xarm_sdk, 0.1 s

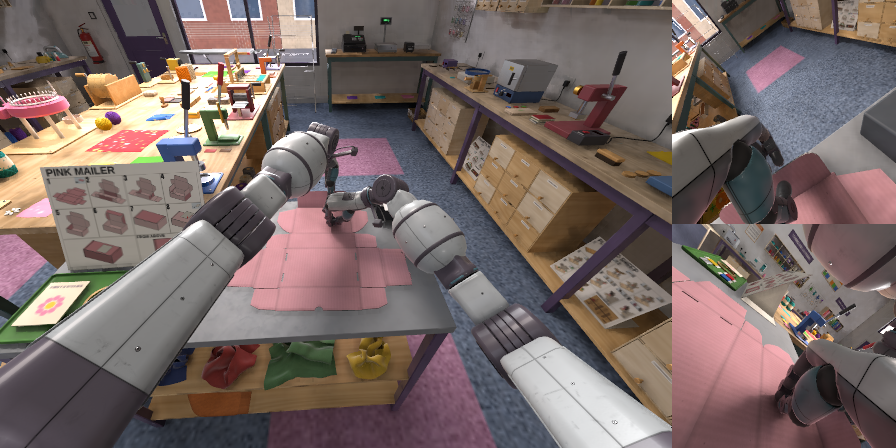R 855 7 22, 26 23 -94, 25 92 30, 0, tips 20 56 150, 30 65 155, 7 62 153. L 989 16 48, -25 0 -97, -97 2 25, 14, tips 24 -34 133, 26 -82 135, 9 -54 93. Base. Head 0 42. Camera 191 -2 605, 75 0 -67, 0 -100 0
right.set_servo_cartesian([854.7, 6.9, 22.0, 162.5, 10.8, 161.7])
right.set_gripper_position(0)
right.move_thumb(19.7, 56.1, 150.5)
right.move_index(29.6, 65.1, 155.0)
right.move_middle(6.6, 61.9, 153.1)
left.set_servo_cartesian([989.3, 16.2, 48.3, 165.7, -0.2, -91.0])
left.set_gripper_position(97)
left.move_thumb(24.2, -34.1, 133.2)
left.move_index(26.0, -81.6, 135.4)
left.move_middle(8.6, -54.4, 92.7)
base.move(0.0, 0.0, 0.0)
head.move(0.0, 42.0)

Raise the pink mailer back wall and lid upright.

right.set_servo_cartesian([856.5, 8.8, -8.1, 163.4, 10.1, 162.0])
right.set_gripper_position(4)
right.move_thumb(25.1, 81.5, 138.5)
right.move_index(28.6, 42.1, 144.3)
right.move_middle(7.1, 53.3, 148.8)
left.set_servo_cartesian([989.4, 16.4, 43.6, 165.9, -0.1, -91.0])
left.set_gripper_position(100)
left.move_thumb(24.0, -34.0, 133.2)
left.move_index(26.0, -82.8, 135.6)
left.move_middle(8.6, -54.5, 92.7)
base.move(0.1, 0.0, 0.0)
